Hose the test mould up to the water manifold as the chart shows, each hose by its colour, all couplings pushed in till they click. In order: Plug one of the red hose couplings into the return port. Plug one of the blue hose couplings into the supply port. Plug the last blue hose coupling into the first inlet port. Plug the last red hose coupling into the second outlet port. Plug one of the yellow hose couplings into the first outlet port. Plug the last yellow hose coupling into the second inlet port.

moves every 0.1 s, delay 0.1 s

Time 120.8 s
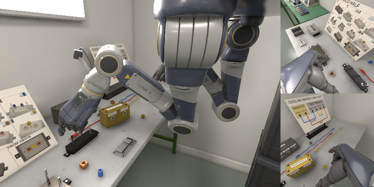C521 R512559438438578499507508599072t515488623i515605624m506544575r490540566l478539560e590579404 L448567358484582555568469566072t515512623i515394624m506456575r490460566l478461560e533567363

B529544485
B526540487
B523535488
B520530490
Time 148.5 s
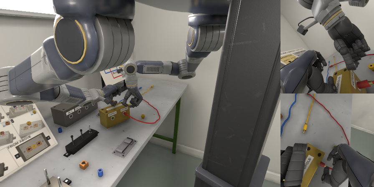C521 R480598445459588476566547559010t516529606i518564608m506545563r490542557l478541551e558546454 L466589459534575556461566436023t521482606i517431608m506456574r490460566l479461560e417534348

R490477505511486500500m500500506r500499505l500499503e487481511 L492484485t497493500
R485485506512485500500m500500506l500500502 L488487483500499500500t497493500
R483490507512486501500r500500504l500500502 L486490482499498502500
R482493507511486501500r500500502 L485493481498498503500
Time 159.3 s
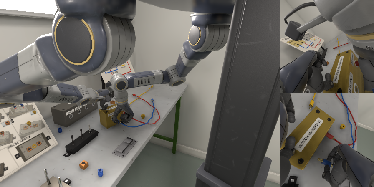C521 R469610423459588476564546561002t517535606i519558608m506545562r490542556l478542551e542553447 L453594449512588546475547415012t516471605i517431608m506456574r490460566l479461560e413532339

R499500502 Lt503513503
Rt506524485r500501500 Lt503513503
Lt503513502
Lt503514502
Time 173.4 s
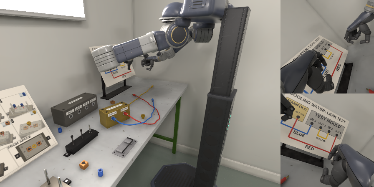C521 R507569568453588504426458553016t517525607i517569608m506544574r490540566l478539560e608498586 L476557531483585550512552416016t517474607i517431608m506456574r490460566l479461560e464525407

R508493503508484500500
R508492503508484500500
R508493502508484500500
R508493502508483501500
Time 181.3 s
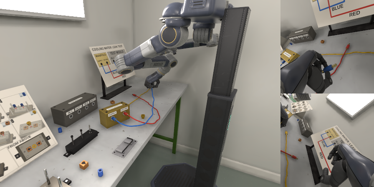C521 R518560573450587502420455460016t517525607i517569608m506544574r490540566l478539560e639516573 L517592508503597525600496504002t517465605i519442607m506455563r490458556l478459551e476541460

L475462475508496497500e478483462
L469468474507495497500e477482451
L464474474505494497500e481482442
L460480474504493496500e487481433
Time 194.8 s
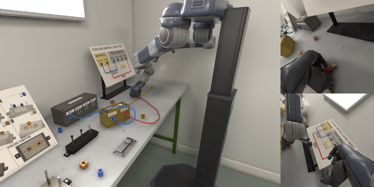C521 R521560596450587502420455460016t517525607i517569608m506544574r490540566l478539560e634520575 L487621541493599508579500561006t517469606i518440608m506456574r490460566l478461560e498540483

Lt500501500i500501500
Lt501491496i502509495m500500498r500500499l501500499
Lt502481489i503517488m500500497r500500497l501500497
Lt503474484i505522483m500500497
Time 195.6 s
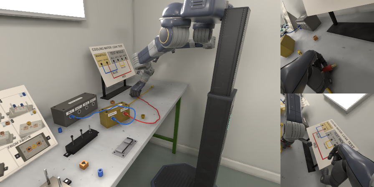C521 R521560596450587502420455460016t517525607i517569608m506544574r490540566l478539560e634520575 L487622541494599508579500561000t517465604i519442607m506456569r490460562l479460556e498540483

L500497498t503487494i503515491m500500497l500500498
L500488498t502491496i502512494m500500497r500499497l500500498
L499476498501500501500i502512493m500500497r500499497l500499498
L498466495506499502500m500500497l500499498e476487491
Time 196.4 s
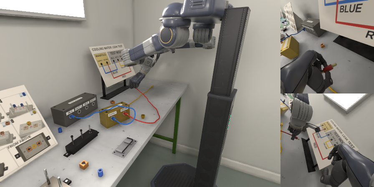C521 R520560596450587502420455460016t517525607i517569608m506544574r490540566l478539560e634520575 L484600537486596525577494564002t518466605i519442608m506455563r490459556l478459551e484534475

L483462471515494502500t503481489i504520486r499498500e470493461
L477470465512494499500t503478487i505522484e472496453
L472479460509494496500t503476485i506523482e476498447
L469488456506494494500e481499444
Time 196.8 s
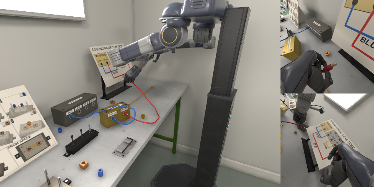C521 R521559596450587502420455460016t517525607i517569608m506544574r490540566l478539560e634520575 L475584525483589543570481568001t518465605i519443607m506455563r490457556l478458551e470531458

L469494455503495493500t503478487i505522484e486499443
L469497456502496492500t502483491i504519487m500499499r500499499l500499499e492499444
L468499456501496492500t501487494i503515491m500499498r500499498e497498445
L468501455500496492500t501491496i502512493e501497447
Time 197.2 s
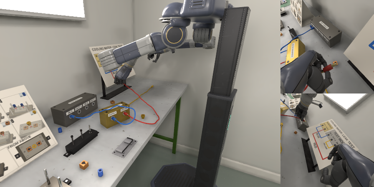C521 R520560596450587502420455460016t517525607i517569608m506544574r490540566l478539560e634520575 L461582506489588546562470572002t518465605i519443608m506455562r490456556l478458550e463530432

L468503455500496491500e506499450
L469508457500495491500m500500501r500501500e509501455
L470515459500495490500e512504462
L474525465500495490500e512507471
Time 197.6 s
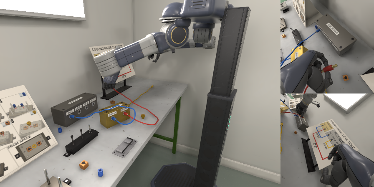C521 R521560596450587502420455460016t517525607i517569608m506544574r490540566l478539560e634520575 L447585487498589546553462576002t518466606i522443608m506454562r490457555l478457550e465530409

L479532472500495491500e511509482
L486536480500496493500t502488494i499514491m500501501r500500501l501501501e509512492
L491535488500497494500t502486493i500516489e507513499
L493531492500498495500t503483491i501518487e504512504
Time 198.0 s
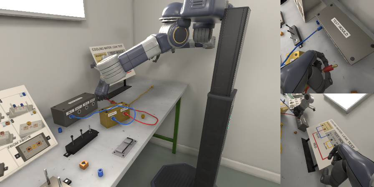C521 R520559596451587502420455459016t517525607i517569608m506544574r490540566l478539560e634520575 L439599476507588547542455579002t518466606i522443608m506455563r490457555l478458550e470534400

L493526495500498497500t504481489i502520485e502509506
L491518499499499498500t504478487i504521484
L491510501t504476485i506523483
L494504501500500500500t503476485
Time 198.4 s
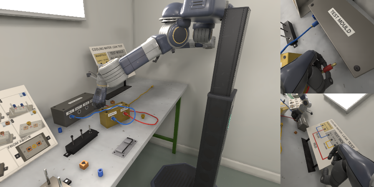C521 R520559596450587502420455460016t517525607i517569608m506544574r490540566l478539560e634520575 L435610475511588546538453580001t519466605i519443607m506455563r490457556l478458551e472538403

L498501500
Lt503477486
hold
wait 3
L498501503501501501500
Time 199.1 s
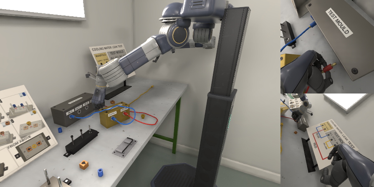C521 R520559596450587502420455460016t517525607i517569608m506544574r490540566l478539560e634520575 L434610475511588546538453580001t519465605i519443607m506455563r490457556l478458551e471539404

L495503505501502501500
L493502505
L493500504
L493499503
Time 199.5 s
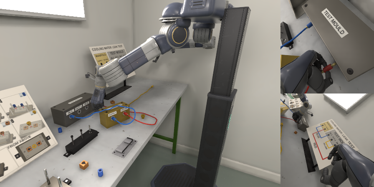C521 R520560596450587502420455460016t517525607i517569608m506544574r490540566l478539560e634520575 L432611477511588547540453579001t519465605i519443607m506455563r490457556l478458551e471539406

L494499502
L496499501
hold
R500500499499499500500
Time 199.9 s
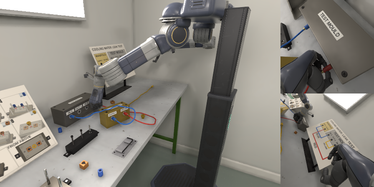C521 R521559596450587502420455459016t517525607i517569608m506544574r490540566l478539560e634520575 L430611479511588547540453579001t519465605i519443607m506455563r490457556l478458551e470539408

hold
hold
L494498502
L490498504
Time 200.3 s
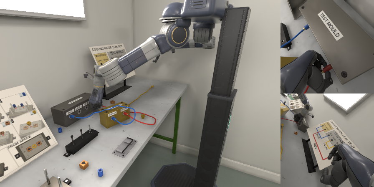C521 R520560596450587501421455459016t517525607i517569608m506544574r490540566l478539560e634520575 L430611479511588547540453579001t518465605i519443607m506455563r490457556l478458551e470539408

L489497505
L489497506
L488497505i506523481
L488496505t504477486i506524482e495493507
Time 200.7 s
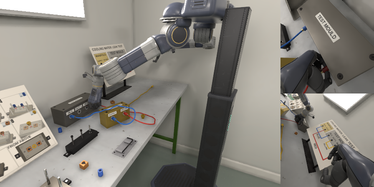C521 R521559596450587501421455459016t517525607i517569608m506544574r490540566l478539560e634520575 L428611480511588547539453579000t517464604i518443608m506455563r490457556l478458551e469538411

Lt504477485i506523482
L489494502
Lt505476484i506524480
Lt505475483i506524478
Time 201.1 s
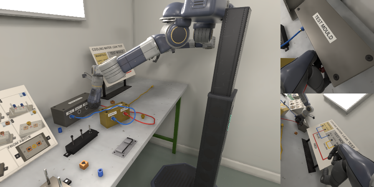C521 R521560596450587501421455459016t517525607i517569608m506544574r490540566l478539560e634520575 L427612481511588547539453579000t516462605i519447609m506454561r490457556l478458551e468538412

L492495500
L496496498t505475482i506523477
L499496496
L502497495
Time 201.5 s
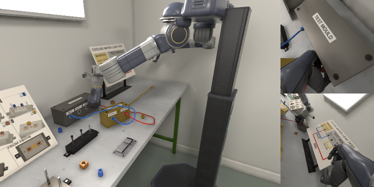C521 R521560596450587501421455459016t517525607i517569608m506544574r490540566l478539560e634520575 L427612481511588547539453579000t516461605i519449610m506453561r490457556l478458551e468538412

L503497494500500501500
L501496495
L498495497t505473479i506522477m500501502
hold
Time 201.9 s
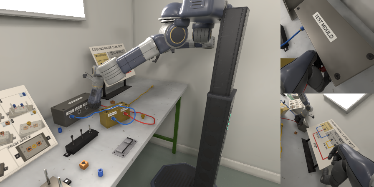C521 R520560596451587501420455459016t517525607i517569608m506544574r490540566l478539560e634520575 L427612481511588547540453578000t517460606i520452609m506454561r490457556l478458551e469538410

hold
Li506523476
hold
L501499499500500500500
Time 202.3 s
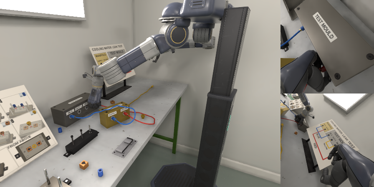C521 R520560596450587501420455459016t517525607i517569608m506544574r490540566l478539560e634520575 L427612481511588547540453578000t516459607i519451609m506454561r490457556l478458551e469538410

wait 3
L501499499
hold
Li506522476
Lt506475478
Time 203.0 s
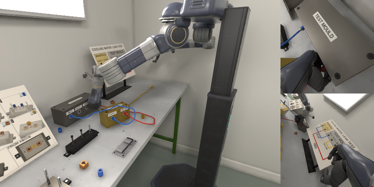C521 R520560596450587501421455459016t517525607i517569608m506544574r490540566l478539560e634520575 L427612481511588547540453578000t516459607i519451609m506454561r490457556l478458551e469538411

Li507521477
Lt505480482i506516482m500500502r500500501l500500501
Lt502494493i502500493m500502506r500500503l500500503
Lt500513499i499482499m500502510r500501505l501502507
L500499499t499518499i498477501m500502509r500502505l501502504
Lt499520501i497480500m500501508l500501503
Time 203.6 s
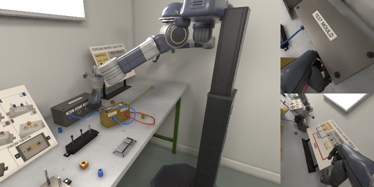C521 R521560596450587501421455459016t517525607i517569608m506544574r490540566l478539560e634520575 L428612481512588547540453579001t517464605i520440608m506456566r490458560l479460555e469538411

Lt500511501i498491500m500500505r500500502l500500502
Lt501502501i499499500m500500506r500500502
Li500503500m500499507r500500502
Lt500497500i500503500m500499508r500500502l500500501
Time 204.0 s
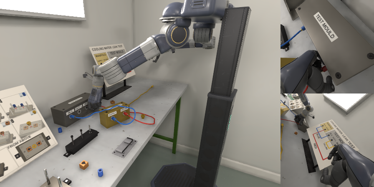C521 R521560596450587501421455459016t517525607i517569608m506544574r490540566l478539560e634520575 L428612481511588547540453579021t517478606i517427608m506457570r490459563l478460558e469538411

Lm500499508r500500502
Lm500498508
Lr500501501l501500501
Li500501499m499497507
Lt501499500i500502499l501501501
L499496498
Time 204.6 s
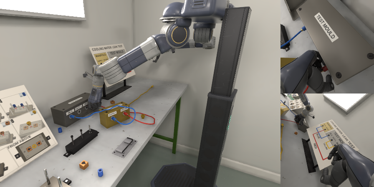C521 R521560596450587501421455459016t517525607i517569608m506544574r490540566l478539560e634520575 L428611481511588547540453579017t517476606i517430608m506457574r490459566l479460559e469538411

L498484493
L499471490500500502500m500498504
L504462489499501505500m500502498e498484483
L507462491498503508500m500502496e497482485
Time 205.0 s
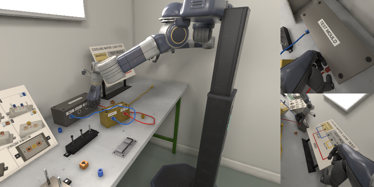C521 R520560596451587501420455459016t517525607i517569608m506544574r490540566l478539560e634520575 L427605479510588547541454579017t517475606i517431607m506455581r490460566l479461560e469536407

L508468496496504512500m500502496e497485490
L507474500495505515500e496486496
L506479502495506516500m500500498
L505481503494506516500
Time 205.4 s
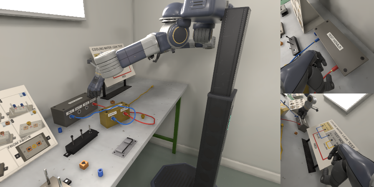C521 R521559596450587501421455459016t517525607i517569608m506544574r490540566l478539560e634520575 L429590476496591542552466578015t517475606i518432607m506457577r490460566l479461560e467529402

L506483503493505516500
L506483502493505516500m500499499
L506484503494505515500
L504488502495504511500
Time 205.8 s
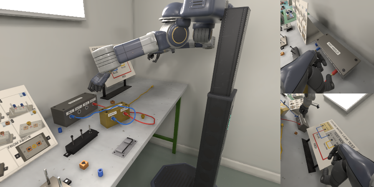C521 R520560596450587501421455459016t517525607i517569608m506544574r490540566l478539560e634520575 L431582477477591534565488575015t518475606i517432607m506457575r490460566l479461560e465525404

L502495500
L501499499
hold
hold
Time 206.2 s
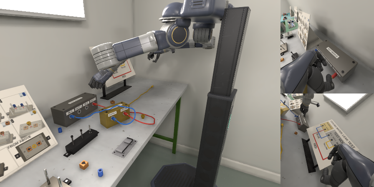C521 R520560596450587501421455459016t517525607i517569608m506544574r490540566l478539560e634520575 L431579478469590531568498573016t518475606i517432607m506456574r490460566l479461560e464523406

hold
R501499499 B500501501
B500507504
B501518508
B502531514
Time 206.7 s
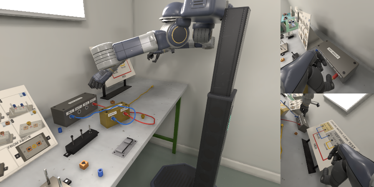C521 R520560595450587500421455459016t517525607i517569608m506544574r490540566l478539560e633520574 L431579477469590531568498574016t517475606i517432607m506456574r490460566l479461560e464523404

R496498493501500500500 B502542519
R496498493 L496502494501500500500 B502551524
B502557526
L502499499 B502560528
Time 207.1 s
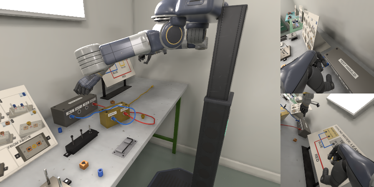C521 R497560574450587497424455454016t517525607i517569608m506544574r490540566l478539560e615520563 L416580450467590529563498578016t518475606i517432607m506456574r490460566l479461560e457523384

Le498498504 B502561529
B502560528
B502556526
B502549523
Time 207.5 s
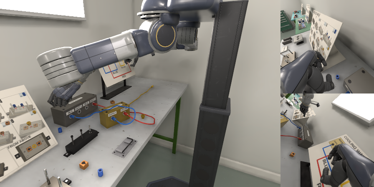C521 R471560545451587493428455447016t517525607i517569608m506544574r490540566l478539560e590521544 L402579415465590526556498583016t518475606i517432607m506456574r490460566l479461560e447523352

B502541519
B502531514
B501519509
hold
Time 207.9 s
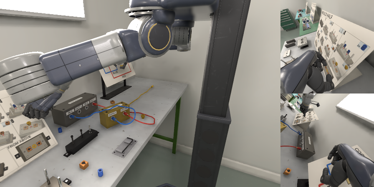C521 R456559525451587491431455443016t517525607i517569608m506544574r490540566l478539560e573520530 L394580391464590524551497586016t518475606i517432607m506456574r490460566l479461560e442523330

hold
hold
hold
hold
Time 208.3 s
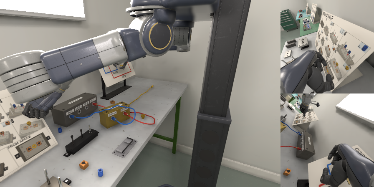C521 R457560526451587490431455444016t517525607i517569608m506544574r490540566l478539560e572521529 L394579392463590524551498586016t518475606i517432607m506456574r490460566l479461560e441523328

hold
hold
hold
hold
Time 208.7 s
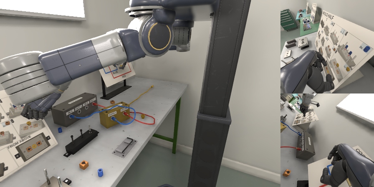C521 R456560525451587491431455443016t517525607i517569608m506544574r490540566l478539560e572521529 L394579391463590524551498586016t518475606i517432607m506456574r490460566l479461560e441523328

R505506492500505499500 L504499498499506501500
R509513482500510498500 L505499496497512502500
R512517475500514498500 L506498494497515503500
R513519472499516498500 L506498494497515503500e508489484
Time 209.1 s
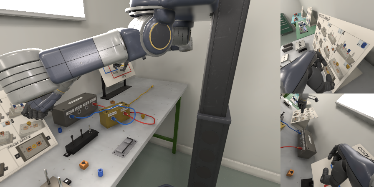C521 R458563522452588494426456449016t517525607i517569608m506544574r490540566l478539560e575520528 L395579391464590525558501581016t518475606i517432607m506456574r490460566l479461560e443521325

R514521470499517498500 L506498495497515503500e508487485
R513523470500517498500 L506498496497515503500e509488485
R512523471499517499500 L506499496498514503500e511489483
R512522473498517499500 L505499495498514503500e512490484
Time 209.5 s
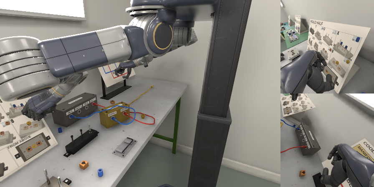C521 R464574508455589506413458472016t517525607i517569608m506544574r490540566l478539560e580509527 L398578389467590529577508563016t518475606i517432607m506456574r490460566l479461560e447516317

R511523477497517498500 L505499495497515504500e512489485
R510525480496517496500e463504510 L506498495498515504500e513487485
R510526483495517495500e476525505 L507498496498514504500
R509526485494515494500e484532502 L507498496498514504500
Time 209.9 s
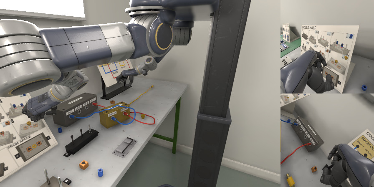C521 R468585498461592511408461498016t517525607i517569608m506544574r490540566l478539560e563500533 L400578387469589534589515544016t518475606i517432607m506456574r490460566l479461560e452511310

R506526488493514493500e482527502 L507498496498514504500
R504526491492513492500e478519502 L506498495498515504500
R502525494491512491500 L505499496498515504500
R501524496490511490500 L505498496498514505500
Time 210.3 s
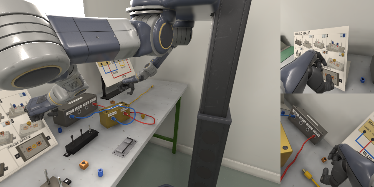C521 R471597493474596507406473522016t517525607i517569608m506544574r490540566l478539560e556512534 L402578385471588537595522523016t518475606i517432607m506456574r490460566l479461560e459506304

R501524497490510490500 L506498496499514505500
R501523497491510490500 L507498496499514505500
R501522497492510490500e477505499 L507499495498514505500
R501519498493509491500e479504498 L506499495498513505500
